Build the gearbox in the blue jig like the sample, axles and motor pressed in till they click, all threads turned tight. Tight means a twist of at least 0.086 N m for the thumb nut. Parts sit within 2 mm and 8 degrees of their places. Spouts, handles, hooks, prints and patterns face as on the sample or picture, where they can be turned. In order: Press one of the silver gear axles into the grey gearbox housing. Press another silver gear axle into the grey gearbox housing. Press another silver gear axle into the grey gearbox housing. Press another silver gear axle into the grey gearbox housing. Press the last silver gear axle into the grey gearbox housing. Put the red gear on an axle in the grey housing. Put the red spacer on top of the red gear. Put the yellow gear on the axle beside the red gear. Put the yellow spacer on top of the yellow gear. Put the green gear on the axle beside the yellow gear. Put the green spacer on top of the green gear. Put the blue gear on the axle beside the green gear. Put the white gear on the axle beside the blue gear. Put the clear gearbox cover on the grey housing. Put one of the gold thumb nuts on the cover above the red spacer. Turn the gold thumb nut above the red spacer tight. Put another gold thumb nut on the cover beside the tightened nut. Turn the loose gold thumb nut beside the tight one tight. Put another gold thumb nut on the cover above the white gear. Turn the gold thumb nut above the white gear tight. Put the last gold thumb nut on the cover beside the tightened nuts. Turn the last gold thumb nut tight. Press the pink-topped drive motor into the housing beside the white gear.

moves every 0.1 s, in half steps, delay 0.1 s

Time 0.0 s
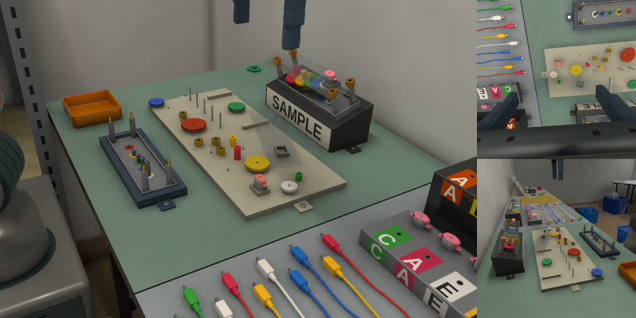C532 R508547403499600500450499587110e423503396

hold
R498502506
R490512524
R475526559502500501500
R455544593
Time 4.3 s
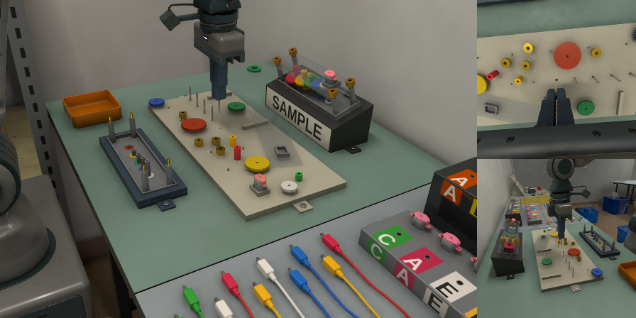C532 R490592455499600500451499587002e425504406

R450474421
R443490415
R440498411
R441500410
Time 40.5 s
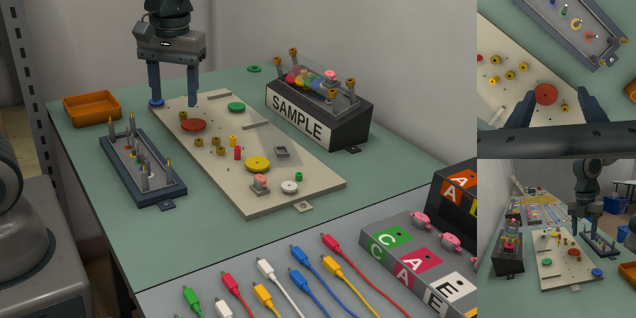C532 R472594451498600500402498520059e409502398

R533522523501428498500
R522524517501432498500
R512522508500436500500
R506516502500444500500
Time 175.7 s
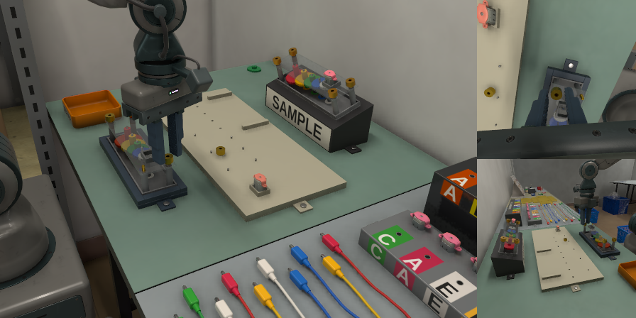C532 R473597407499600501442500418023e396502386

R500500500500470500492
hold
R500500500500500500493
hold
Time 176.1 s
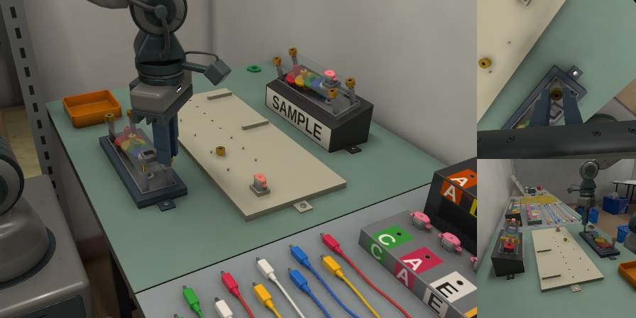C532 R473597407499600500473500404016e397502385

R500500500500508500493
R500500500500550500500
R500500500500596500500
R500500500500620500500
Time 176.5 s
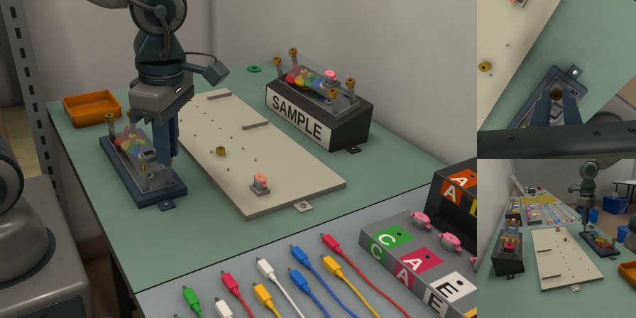C532 R473597407499600501460500408015e396502386

R500500500500624500500
R500500500500626500500
R500500500500626500500
R500500500500626500500
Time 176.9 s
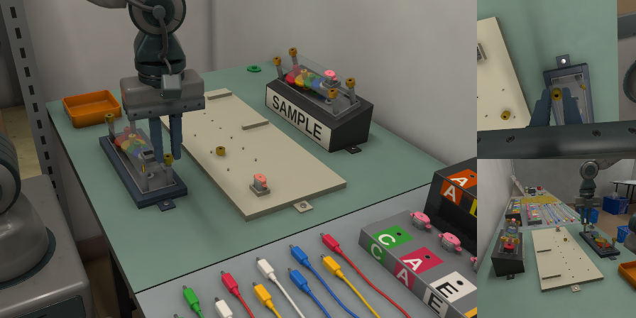C532 R473597407499600501401499483015e396502389

R500500500500624500500
R500500500500624500500
R500500500500626500500
R500500500500626500500
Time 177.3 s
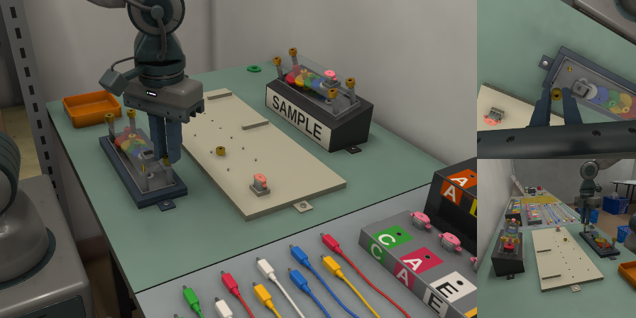C532 R473597407499600501425499566015e395502391

R500500500500626500500
R500500500500626500500
R500500500500624500500
R500500500500624500500
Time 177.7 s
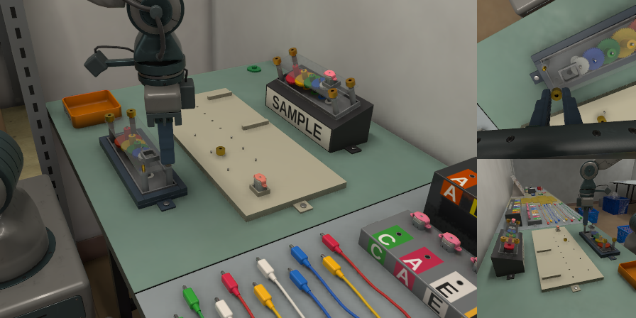C532 R473597407500600500494500600015e395502393

R500500500500626500500
R502500501500626500500
R502500501502626501500
R500500500502626501500
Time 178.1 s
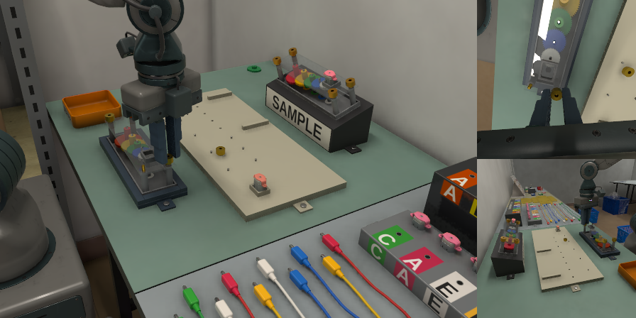C532 R473597407499600500574500567015e395502395

R500500500500624500500
R500500500500624500500
R500500500500618500500
R501500498500576500500
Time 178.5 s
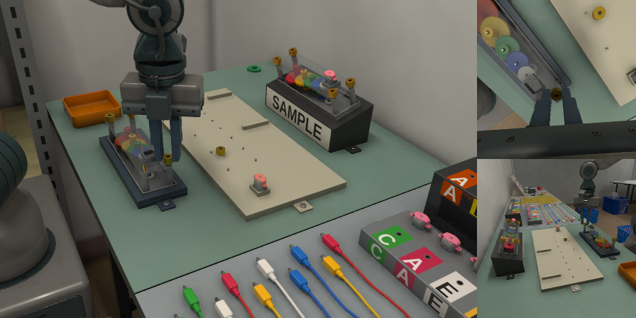C532 R473597407499600501599501484015e394502397

R500500500500530500500
R500500500
hold
R500500500500500500510
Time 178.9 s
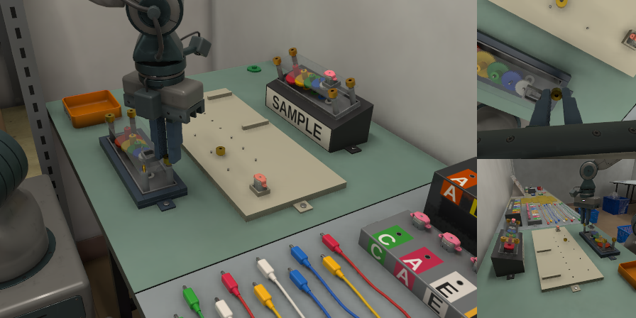C532 R473597407499600501588501452015e394502398

R500500500500500500508
hold
hold
R500500500500492500500
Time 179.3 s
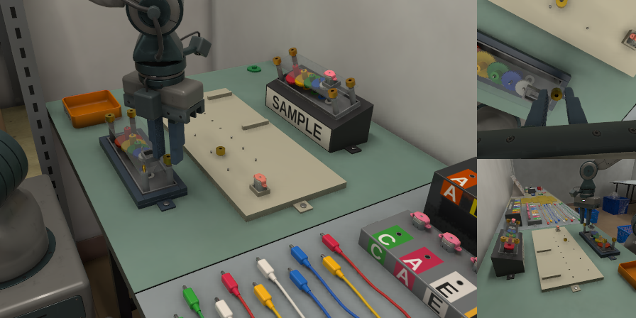C532 R473597407499600501588501452023e394502398

R500498500500450500500
R500496500500404500500
R502496501500380500500
R502498501500376500500
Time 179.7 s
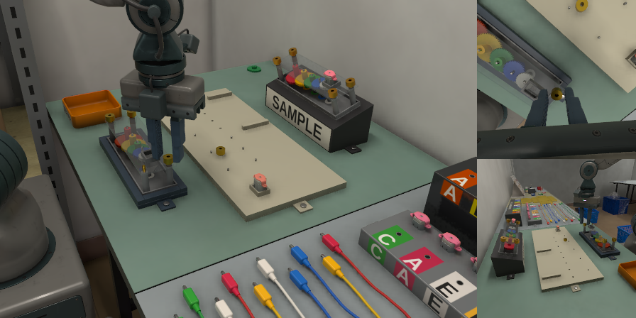C532 R473597407499600501599501484023e394502397

R500500500500374500500
R498500499500374500500
R500500500500374500500
R500500500500376500500
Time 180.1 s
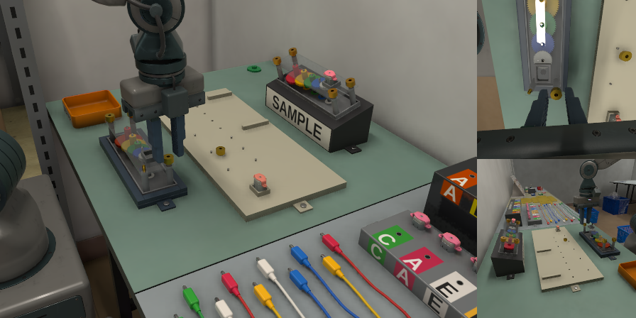C532 R473597407499600501574500567023e395502394

R500500500500376500500
R500500500500374500500
R500500500500374500500
R500500500500374500500
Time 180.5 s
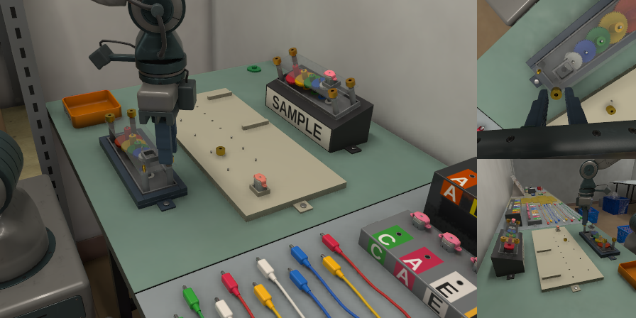C532 R473597407499600501494499600023e395502392

R498500499500376500500
R501500498500376500500
R500500500500374500500e499502496
R500500500501374498500
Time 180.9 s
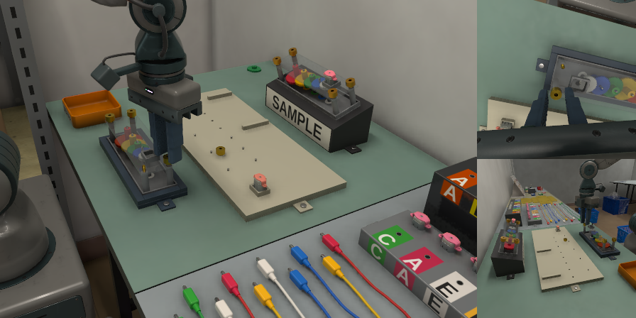C532 R473597407499600501419499558023e396502390

R500500500501374498500
R501500498500374500500
R500502500500376500500
R500502500500376500500
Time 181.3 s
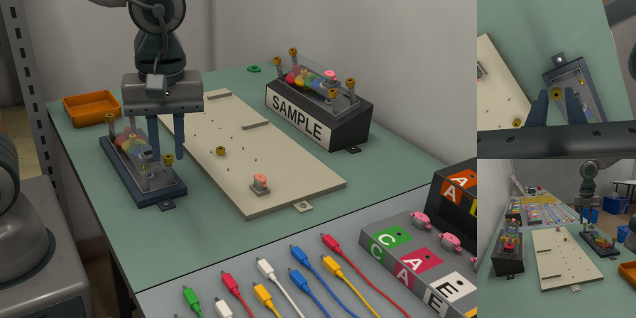C532 R473597407499600501404499472023e396503388

R500502500500374500500
R500500500500382500500
R500500500500424500500
R500500500500470500492
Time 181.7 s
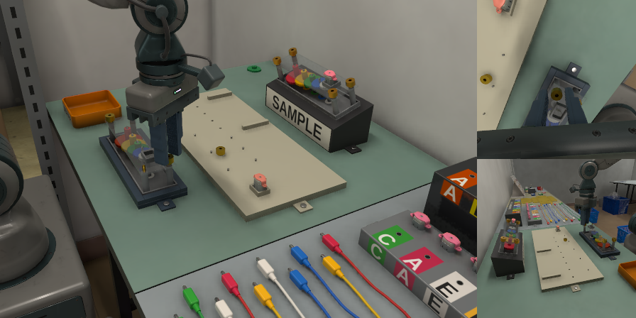C532 R473597407499600500460500408023e397503385

hold
hold
R500500500501502498493
hold
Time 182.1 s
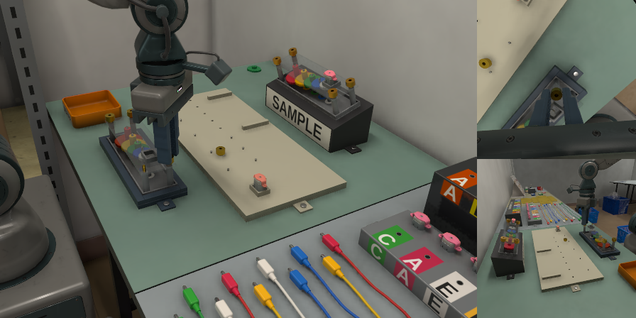C532 R473597407499600500473500404016e397503385

R500500500500500500493
R500500500500508500500
R500500500500550500500
R500500500500596500500
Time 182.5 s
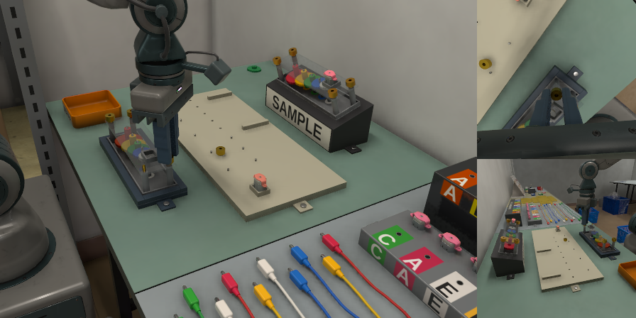C532 R473597407499600500471500404015e396503385

R500500500500620500500
R500500500500624500500
R500500500500624500500
R500500500500626500500
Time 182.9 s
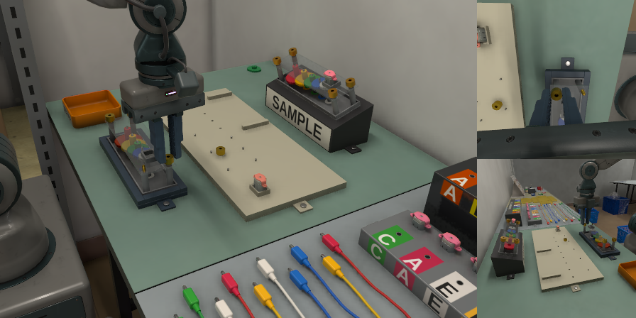C532 R473597407499600500413500451015e396503387

R500500500500626500500
R500500500500626500500
R500500500500624500500
R500500500500624500500
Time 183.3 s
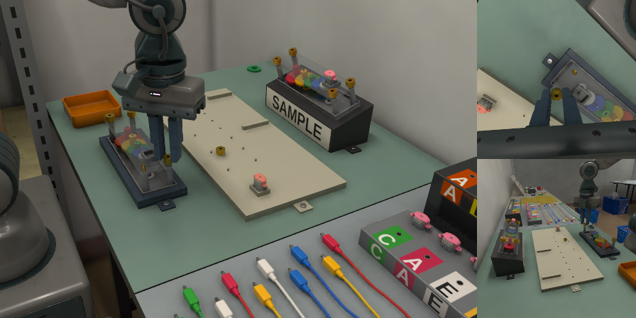C532 R473597407499600500408499538015e395502390

R500500500500626500500
R500500500500626500500
R500500500500626500500
R500500500500624500500
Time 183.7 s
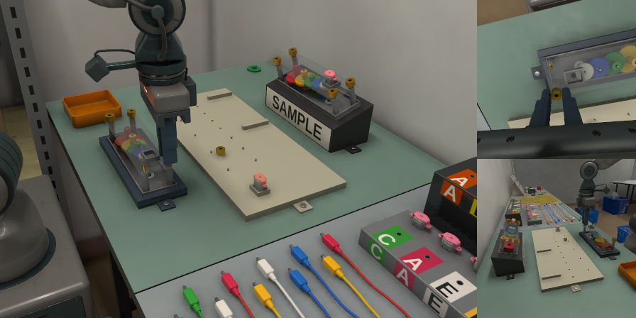C532 R473597407499600500472499596015e395502392

R500500500500624500500
R500500500500626500500
R500500500500626500500
R500500500500626500500
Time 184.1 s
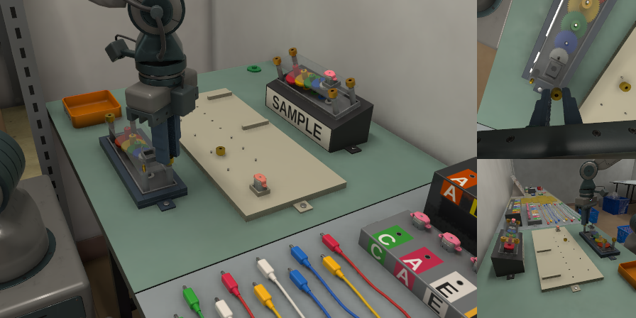C532 R473597407499600500557500582015e395502394

R500500500500626500500
R500500500500626500500
R500500500500624500500
R500500500500616500500
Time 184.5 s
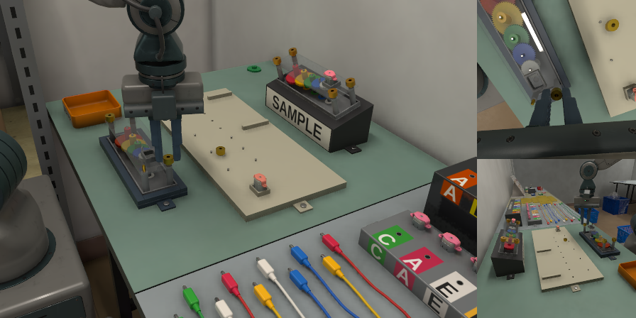C532 R473597407499600500600501506015e394502396

R500500500500576500500
hold
R500500500500506500500
hold
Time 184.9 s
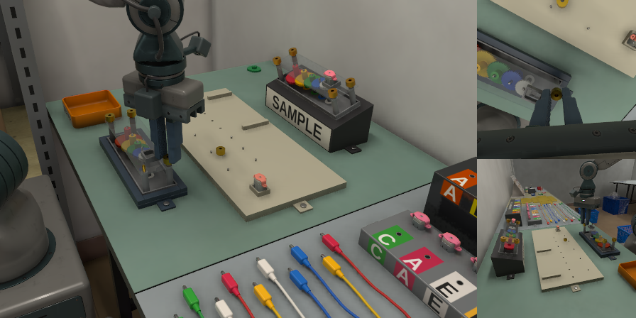C532 R473597407499600500588501452015e394502398

hold
R500500500500498500510
R500500500500498500508
hold
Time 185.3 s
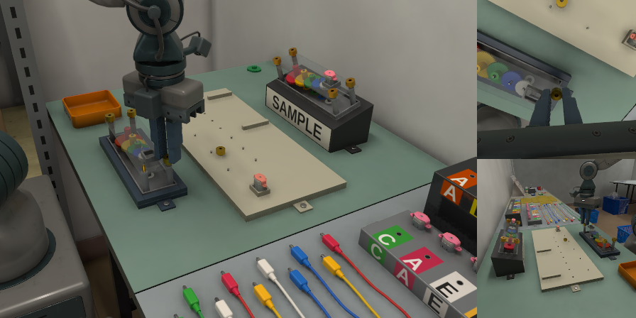C532 R473597407499600500588501452021e394502398

hold
R503500499500492500500
R502498501500452500500
R500496500500406500500
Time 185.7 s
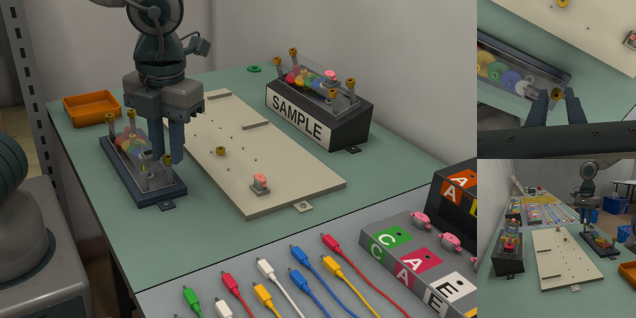C532 R473597407499600500589501454023e394502398

R498496499500380500500
R500498500500374500500
R500500500500374500500
R500500500500376500500
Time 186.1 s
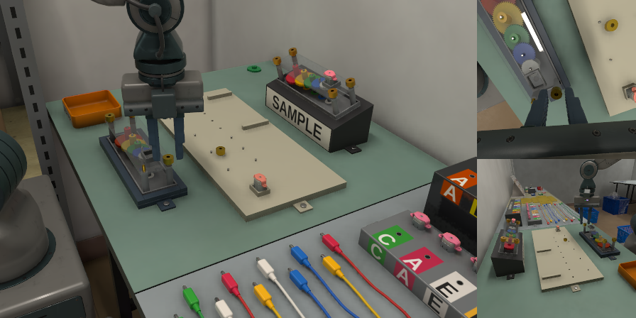C532 R473597407499600500596500528023e394502395

R500500500500376500500
R500500500500374500500
R500500500500374500500
R500500500500374500500e501498496
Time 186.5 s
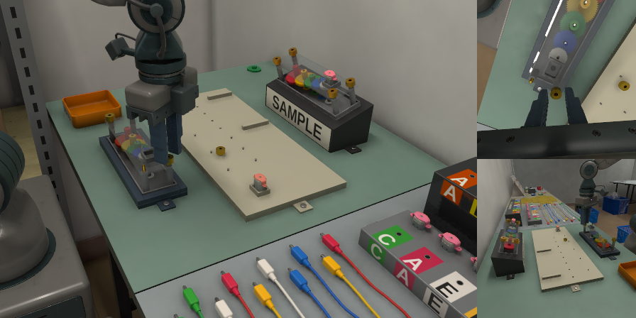C532 R473597407499600501538500592023e395502393

R500500500500374500500
R500500500500376500500
R500500500500376500500
R500500500500374500500
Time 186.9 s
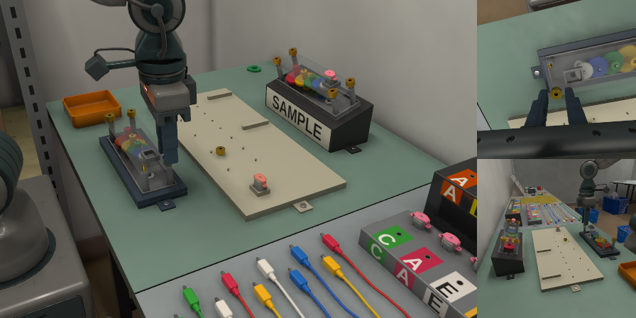C532 R473597407499600501451499587023e395502392

R500500500500374500500
R500500500500374500500
R500500500500376500500
R500500500501376498500
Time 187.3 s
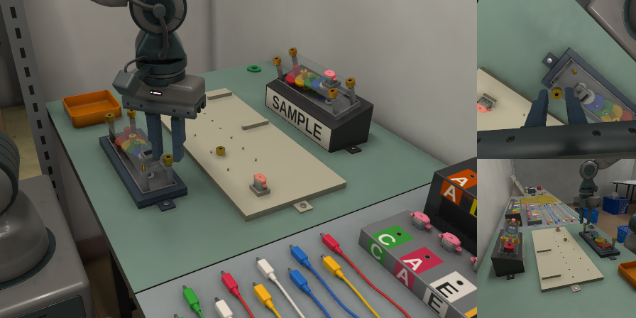C532 R473597407499600501401499516023e396502389

R501500498501374498500
R501502498500374500500
R500502500500374500500
R500500500500384500500
